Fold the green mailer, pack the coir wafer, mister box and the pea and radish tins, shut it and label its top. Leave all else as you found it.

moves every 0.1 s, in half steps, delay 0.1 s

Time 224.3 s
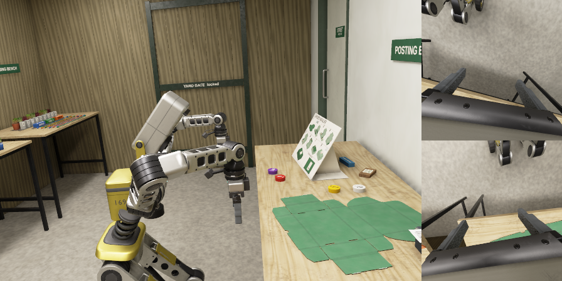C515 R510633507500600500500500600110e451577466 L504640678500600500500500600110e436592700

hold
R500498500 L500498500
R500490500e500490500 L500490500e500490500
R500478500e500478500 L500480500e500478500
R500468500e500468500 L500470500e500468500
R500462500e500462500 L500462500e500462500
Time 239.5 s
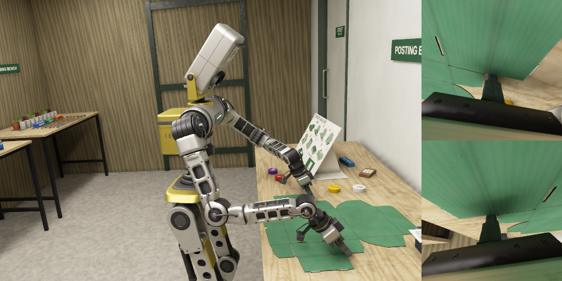C515 R595668492562578490506508600000e489634513 L598669599539592494504505600000e551612670

R425504499500512503500 L467504496502510501500
R429504498499510502500 L467504496502510501500
R454504498500506500500 L477504496
R481496497 L490498499499504504510
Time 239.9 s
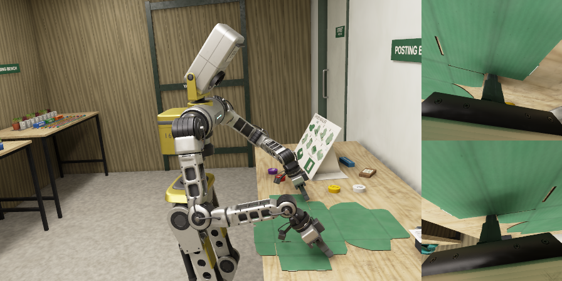C515 R581668492561578486513508599000e477636515 L593669598539592491512504599000e550612672

R494458498506502502500 L505460504491504508507e509474523
R487418500515502504510 L518422510478506510510
R452422523532502509500 L522424508463510519500
R416450547549502513514 L519450503453514525508
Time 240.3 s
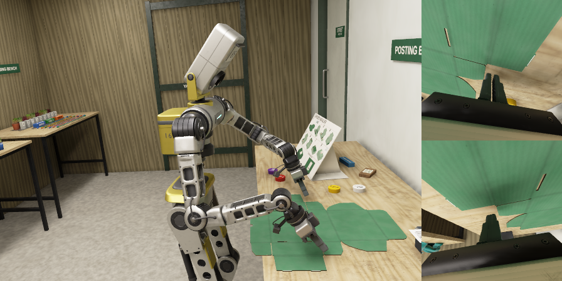C515 R577657492559580491515500599010e477635513 L594658599533592480515516598010e551605680

R398470563558502515500e455506520 L517466501446516527500
R394476567561500515507e453508531 L516472503443516528507
R392478566561500515500e449506533 L516472503443514528500
R393478565561502515506e429496513 L514472502443514528508
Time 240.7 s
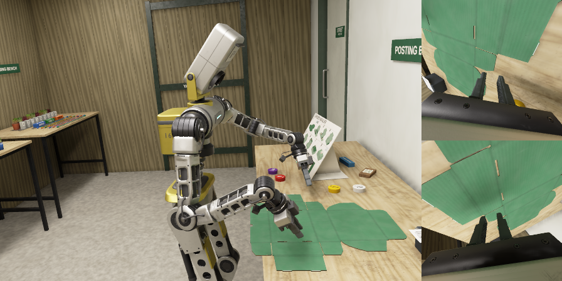C515 R556650505552582525517461590023e467637518 L598651600510581442518555581025e547602688

R398484563562504510500e404484506 L513472500444516526500
R403496560561506505500e401482534 L512470502443516525506
R415516551559512492500e410484579 L512468505444516526500
R429534545557516482500e425482604 L512472505449514523500
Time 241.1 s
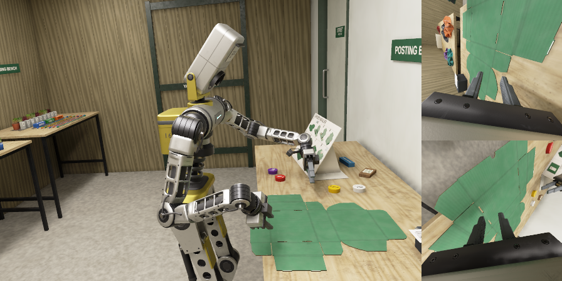C515 R535648518550565557522427564029e447634527 L601645601488551415510586550039e546607683

R435546537555520475500e447480604 L509480502467508514500
R440552534552520473500e453474581 L504492501486504507500
R443552533552522473500e453470544 L502498501496502502500
R450552531547522475500e465476523 L500500500
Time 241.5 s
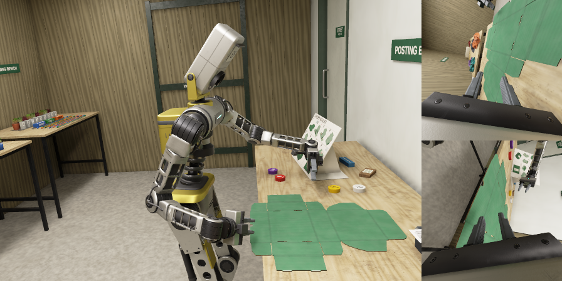C515 R521658527568528567513405528029e436628544 L603641602479531407504595531039e548610677

R478554539538518480500e488492511
R508550546527512486500e506504500
R516532534514506493500e506506492
R508514515505502497500e501502490
